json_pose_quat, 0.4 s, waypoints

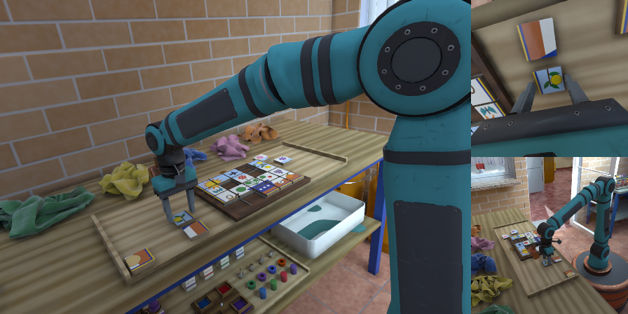R 639 169 41, 0 0 -100, -6 100 0, 58. Camera -20 380 457, 79 -49 -37, -55 -83 -9
{"arm": {"position": [0.639, 0.169, 0.041], "rotation": [0.001, 0.032, -0.999, 0.000], "gripper": 0.058}}

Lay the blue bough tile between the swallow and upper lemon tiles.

{"arm": {"position": [0.639, 0.169, 0.031]}}
